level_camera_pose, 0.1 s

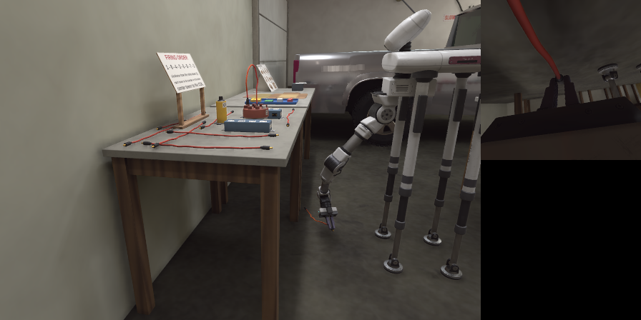R 538 998 1672, 9 66 -75, 99 1 13, 14. Base. Camera 1102, -1 31 95, 100 3 0
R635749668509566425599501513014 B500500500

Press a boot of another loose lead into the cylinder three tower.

R634744668509566426599501512000
